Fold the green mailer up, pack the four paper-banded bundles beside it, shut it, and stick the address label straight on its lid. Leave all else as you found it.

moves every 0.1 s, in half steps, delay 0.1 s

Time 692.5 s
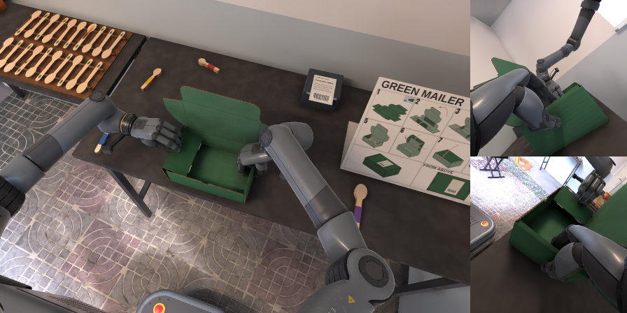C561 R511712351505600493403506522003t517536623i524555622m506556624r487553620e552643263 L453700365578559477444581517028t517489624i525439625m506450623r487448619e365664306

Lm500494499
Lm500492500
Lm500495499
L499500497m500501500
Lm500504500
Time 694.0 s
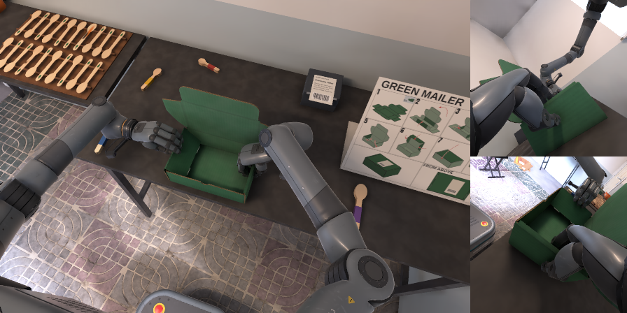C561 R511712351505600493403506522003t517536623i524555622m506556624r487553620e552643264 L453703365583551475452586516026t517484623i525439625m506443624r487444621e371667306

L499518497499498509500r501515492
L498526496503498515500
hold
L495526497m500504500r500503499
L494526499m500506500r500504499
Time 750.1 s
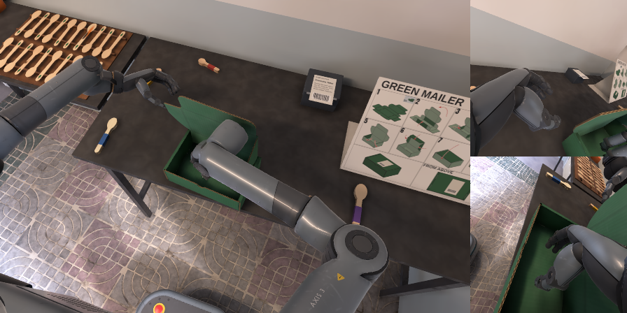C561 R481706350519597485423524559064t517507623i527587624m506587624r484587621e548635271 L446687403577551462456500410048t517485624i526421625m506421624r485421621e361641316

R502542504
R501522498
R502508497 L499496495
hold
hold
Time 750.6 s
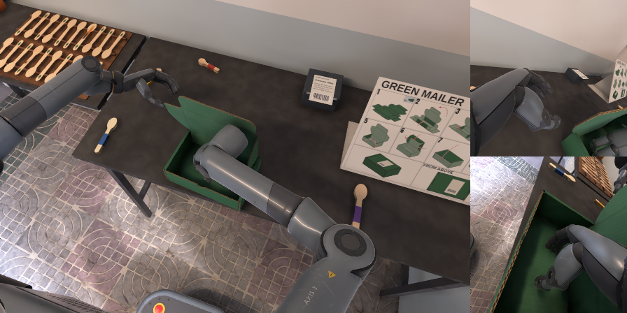C561 R481713351519597485423524559064t517507623i527587624m506587624r484587621e545640272 L446687403577551462456500410048t517485624i526421625m506421624r485421621e361641316

R502514497 L512496491509500496500e541510517
R500524496 L528494484519500490500e537520512
R504524493i500502501 L533496482523500488500e539530509
L530498485520500489500
Ri500504501m500502501 L518500492
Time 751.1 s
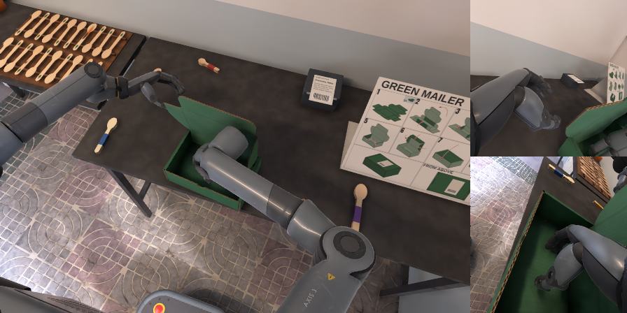C561 R480713352517598487422522559062t517507623i527584624m506586624r484587621e545640272 L452686400580551468456515412048t517485624i526421625m506421624r485421621e360643315

Ri500505501 L505500499504498498500
Ri501506501
Ri501507500
Ri501508500m500502501
Rm500502500
Ri501509499 L499502502
L499504502
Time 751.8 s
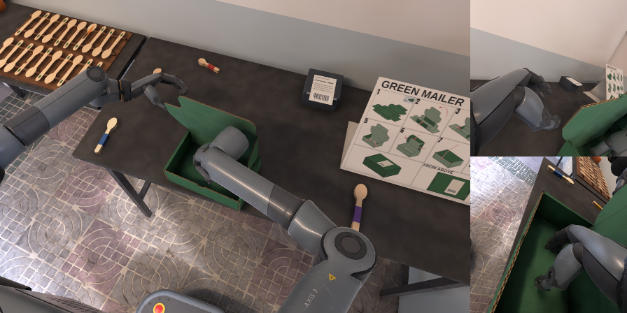C561 R480713352517598487422521559062t517507623i527584625m506587625r484587621e545640272 L454686400581550470456518412048t517485624i526421625m506421624r485421621e360646314

Ri501510499
Rm500502501 L500502500
Ri501510500
Ri501510500 L500500500500500500500
Ri501511500 L501502498
L507504483
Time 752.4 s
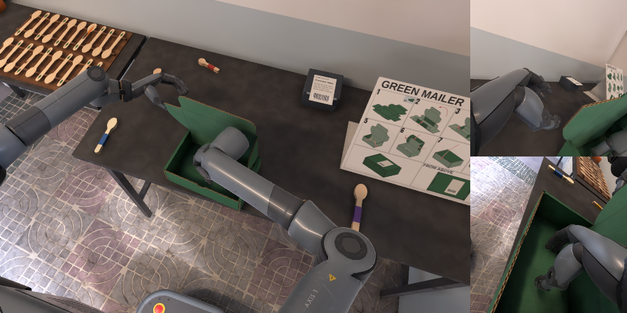C561 R481713352517598487422521559063t517507623i527585625m506588624r484587621e545640272 L454686400581550470456518412048t517485624i526421625m506421624r485421621e361646314

R505524496 L511506469
Ri501512499m500501501 L502508464
L494508462
Ri501513499 L491510460
L495510465
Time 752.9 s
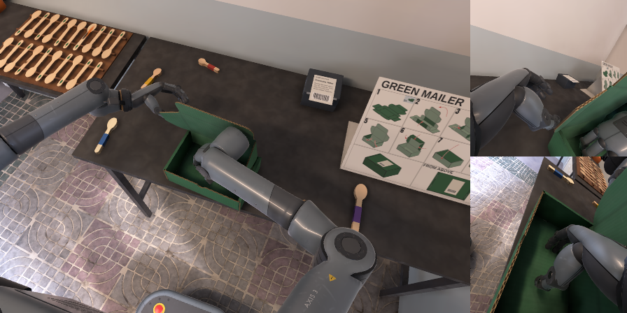C561 R481713352517598487422521559063t517507623i527585625m506587624r484587621e545640272 L455688391581550470456518412047t516484624i526421625m506421624r485421621e355646311

Ri501514499 L499506478t501503500
Lt501505500
Ri501515499 Lt501506500
Lt501507500
Ri502516499 L502504492t501507500
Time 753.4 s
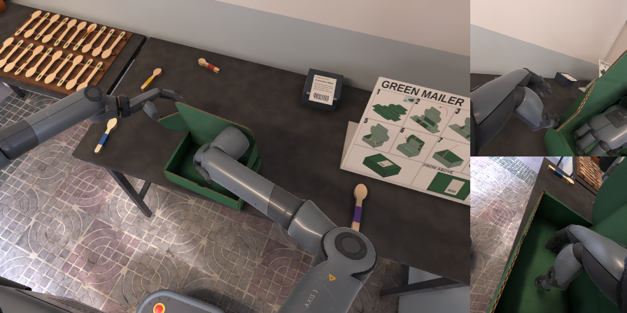C561 R481713352517598487422521559063t517507623i527585625m506587624r484587621e545640272 L454688387581550470456518412045t516482623i526421625m506421624r485421621e352646308

L511504469504500498500t501508500
Rm500501501 L525504452506498497500e510508503
Ri502517498 L547502455501498498500t502509501e525496521
L564500472495500501500t503509501e546490540
R503526495 L570496494491500504500
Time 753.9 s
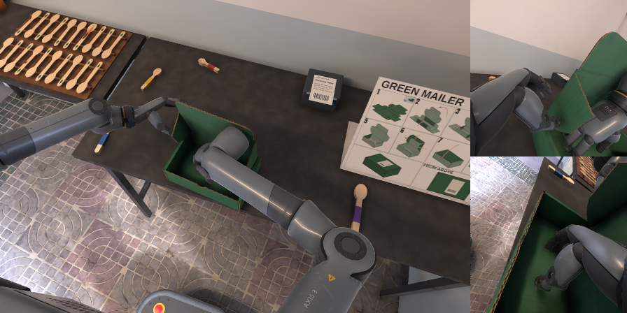C561 R481713352517598487422521559063t517507623i527585625m506588625r484587621e545640272 L461688379582550472457520412051t516489623i526421625m506421624r485421621e349644307

Ri502517497m500500501 L562496508491500504500t502501500
Ri502517497 L539496509t502499500
Lt502496500
Lt502495500
Ri501512499 Lt501494500
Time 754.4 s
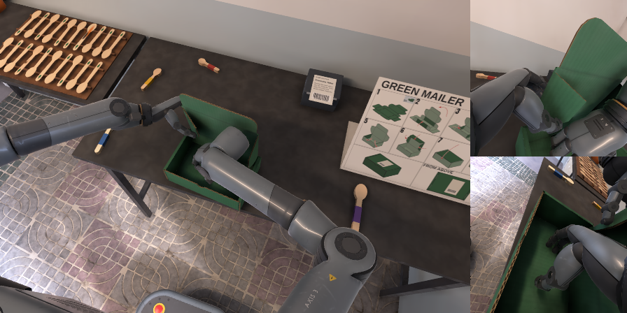C561 R480713352517598488422521559065t517506623i528590624m506587625r484587621e545640272 L471687379581550469456515411054t517491623i526421625m506421624r485421621e356639314

Lt501494500
Ri501511499 Lt501494500
Ri501510499
Rm500501500 Lt500495500
Ri501509499 Lt499499500i499506499m500505500r500505500
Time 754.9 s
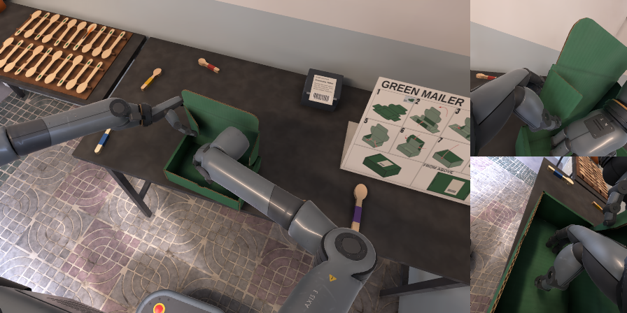C561 R481713352517598488422521559065t517506623i528590624m506587625r484587621e545640272 L471687379581550469457516411049t518487623i526421625m506421624r485421621e356639314

L503504502t499501500
Ri501508499 Li499506500r500505500
Ri501507499 L504504500497500501500i500504500m500504500r500505500
Ri501507500 L507504500i500504500m500504500r500505500
Ri501506500 L508504498499500502500i500505500m500504500r500505500
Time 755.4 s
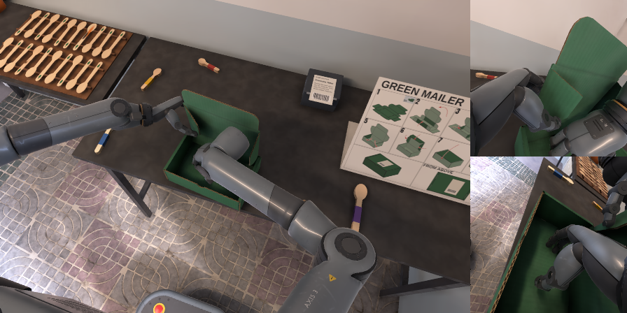C561 R480713352516598488422521559065t517506623i528590624m506587625r484587621e545641272 L471687379581550469457514411044t516488623i526429625m506427624r485428621e356639314

L508504498499500502500i500505500m500504500r500505500
Ri501506500 L507504500497500501500i500505500m500504500r500505500
Ri500505500 L507504500i500505500m500504500r500505500
L505504499i500505500m500504500r500505500
Ri500504500 L504502500499500502500i500505500m500504500r500505500
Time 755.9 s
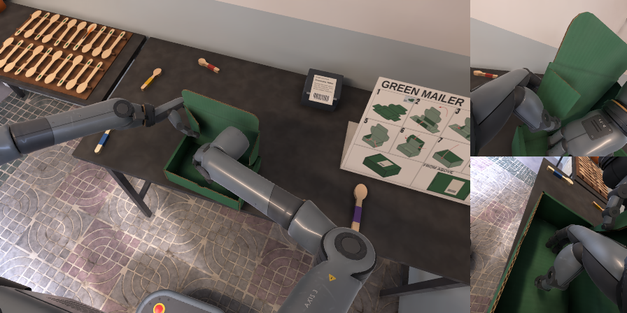C561 R480713352516598488422521559065t517506623i527589625m506587625r484587621e545641272 L473688379580550467456513411037t516488623i525436625m506433624r486436621e357638315

L504502500i500505500m500504500r500505500
Li500505500m500504500r500505500
Ri500503500 Li500505500m500504500r500505500
Li499505500m500505500r500505500
Rm500502499 Li499506500m500505500r500505500
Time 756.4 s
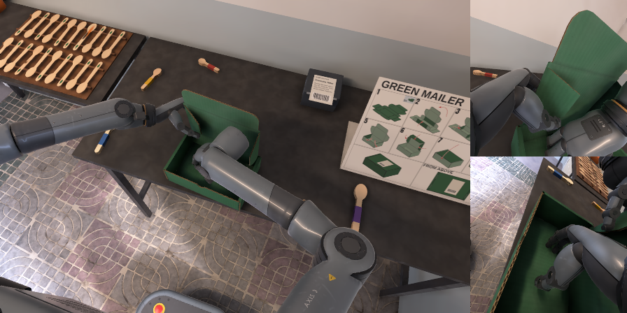C561 R480713352516598488422520559065t517506623i527589625m506587625r484587621e545641272 L473688379580550467456512411030t516488623i524444625m506440624r487444621e358638316

Ri500503501 Lm500505500r500504500
Lm500505500
Ri500503500m500499500 Li500501499m500505500
Ri500503500 Lt501487499i500505498m500501499r500504500
Lt502471495i499513494m500503497
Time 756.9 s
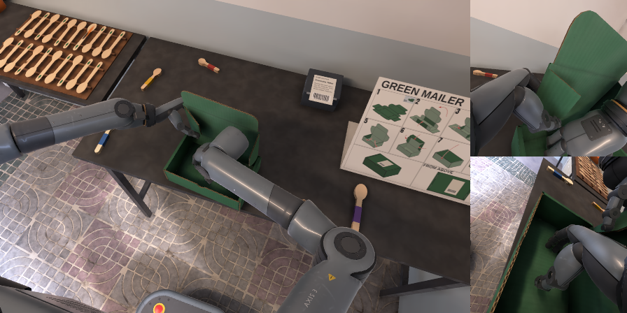C561 R480713352516598488422520559065t517506623i527588625m506588624r484587621e545641272 L473688379580550467456512411025t516489624i524448625m506447625r487448621e358638316

Ri500502500 Lt504459489i498521490m500506495
Lt504464488i498522489m500508496
Lt504468487i498523487m500507497r501507497
Lt504468487i498526486m500509498r501508496
Lt504467486m500509497
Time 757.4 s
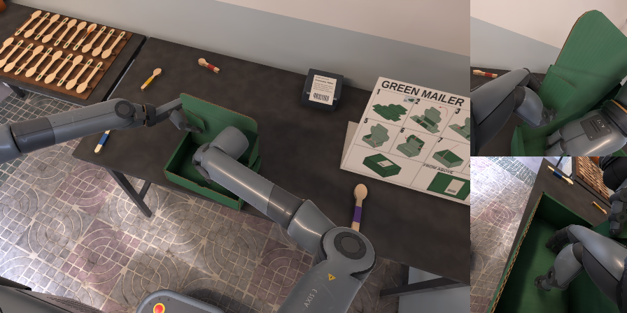C561 R480713352516598488422520559064t517506623i527588624m506587624r484587621e545641272 L473688379580550467456512411004t517472622i524452624m506452621r487453621e358638316

Ri500501501 L500502500t504466486
Lt502480494i499514493m500504498r500503499
L499502497t500497500i500501500m500499500r500499500
L499502495t500500499i500498501m500498500r500498500
L499504495t500500499i500498500m500498499r500498500
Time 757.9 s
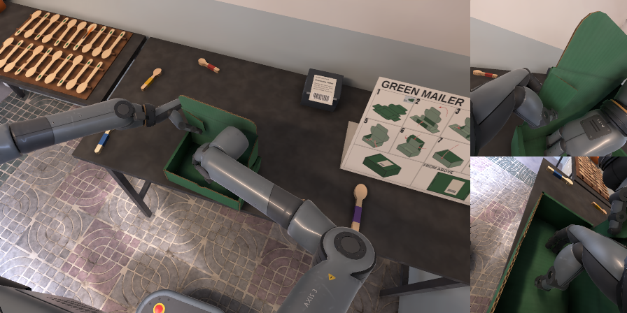C561 R480713352516598488422520559064t517506623i527587625m506587624r484587621e545641272 L473688378580550467456512411006t516475623i523453624m506452623r487452621e358638316

Ri500501500 L499502495t500501499i500495501m500498499r500498500
L499502495t500501500i500497500m500497500r500498500
L499502495t501505500i501487500m500486501r499485502
L499502495t501510501i502482501m500478502r498479500
L494500499t502516500i502481500m500476501r497472499
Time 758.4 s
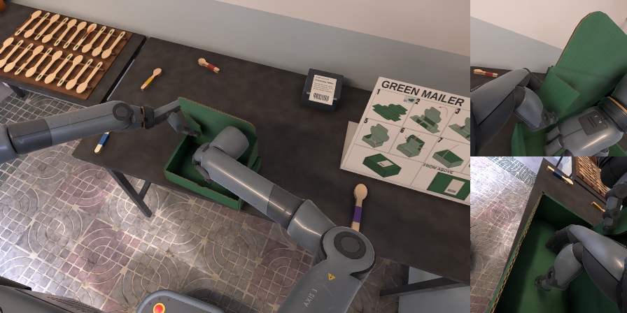C561 R480713352516598488422520559064t517506623i527587625m506587624r484587621e545641272 L472688377580550467456512411021t516480623i524443624m506442623r486442622e356637315

L483500509t501518500i502481500m500482501r499485498
L474500513t501514500m500491501r499491499
L468502512t501508500
R510524490 L465502508t500502500
L461502503t500497500
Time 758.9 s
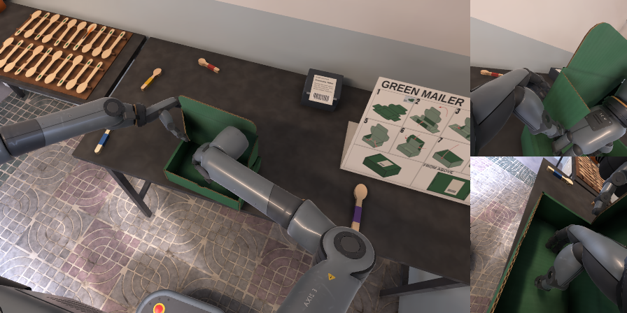C561 R480713352516598488422520559064t517506623i527587625m506587624r484587621e545641272 L466688379580550467456512411065t518501623i527420625m506420625r484420621e354639313

L456504505t499493501
L450504510t499492501
Ri500499500 L458502513t500493500e514518504
L477502508t500494500e523512513
Lt500495500
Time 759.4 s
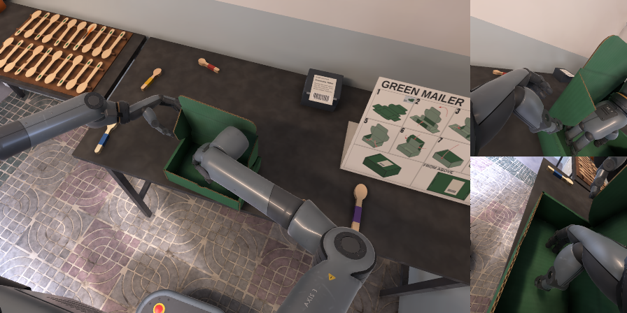C561 R480713352516598488422521559064t517506623i527588624m506587624r484587621e545641272 L454688381580550467456512411056t517492624i527420625m506420625r484420621e348640308

R509524492i500499501 Lt500495500
hold
Ri500498501 Lt500498500
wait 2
L500500500
Ri500498501
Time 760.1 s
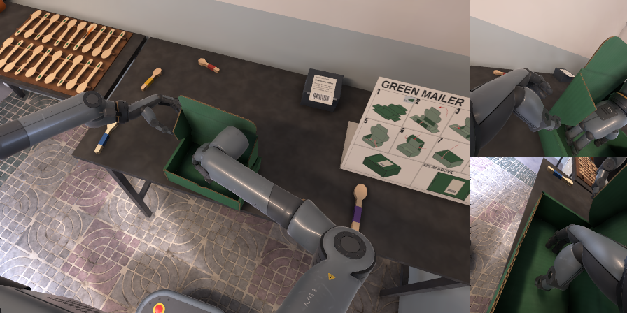C561 R480713352516598488422520559064t517506623i527587625m506587624r484587621e545640272 L454688381580550467456512411050t517487624i527420625m506420625r484420621e348640308

hold
hold
R508516491495504493500t500506501i500496500m500495501r500496500 L473476510493500508500t500495500i500505500m500505500r500505500
R507506492495508493500 L449448521488498516500
R504496493495510493500t500505500i499491499m500495500r500495500 L454430520492498521500i500505500m500505500r500505500
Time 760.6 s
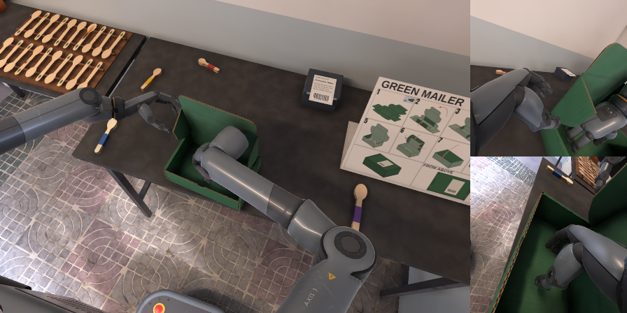C561 R480713352516598486423521560060t517509624i527588625m506585625r484585621e545640272 L450685383578552466456507411046t517484624i526423625m506422625r485422621e347637308

R501488494499512495500t500503500i500496500m500496500r500495500 L476424509497498521500t500497500i500502500m500501500
R500486488503520499500t500503500i500496500m500497500 L503416499502500520500t500489498i500506499m500503499
R503494479505530503500t500506500i500497500m500497500 L523410492509500521500t500499500i500501500m500501500
R506500473506536506500t500501500i500498500m500499500 L534406489511498520500i500499500e536442530
R508504474509534508500t500504500i500497500m500498500 L538408487511496520500
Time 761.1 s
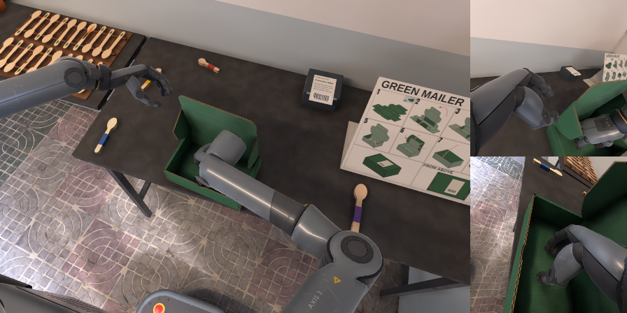C561 R481710349514598484437521575046t517516624i526579625m506579625r485579621e548640269 L449663385567566467456500410034t517477623i526428624m506426624r485426621e344617308

R516516479518522513500t500498500i500500501m500501500 L545422478510498522500
R523528483525510517500i500501500m500501500 L557440466511498525500
R518536489520502514500i500501500m500501500 L568458454512496528500
R511536493509500508500 L577468447514494529500
R506526494503500502500 L579472444514496529500
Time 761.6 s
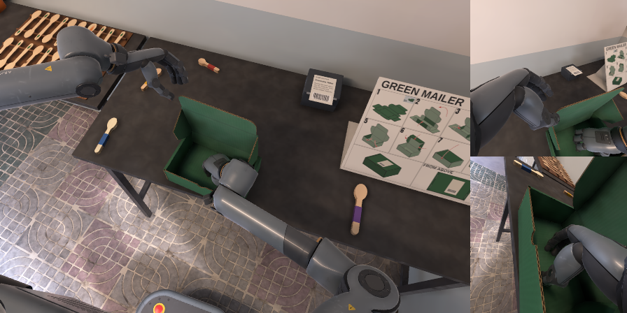C561 R484715347500600499447500585047t517515624i526578625m506579624r485579621e555648256 L463646378551583476459499409038t517480624i526426625m506426625r485426621e350602310

L573478450513496526500
L546490471509498517500
Ri500501500 L518500492
Rt499499500
hold
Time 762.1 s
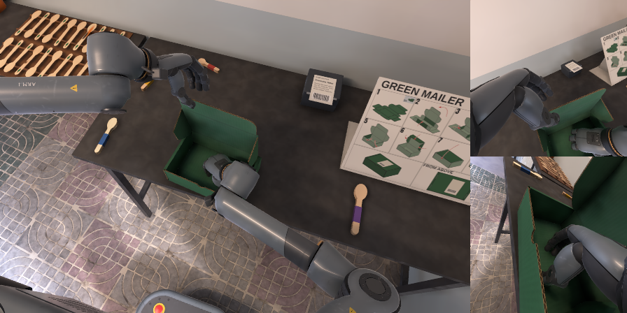C561 R484715347500600500447500585047t517515624i526579625m506579624r485579621e555649255 L475642369537592484461500408038t517480624i526426625m506426625r485426621e360598316

hold
hold
L503504499
Rt498500500 L504504498
Ri500502500
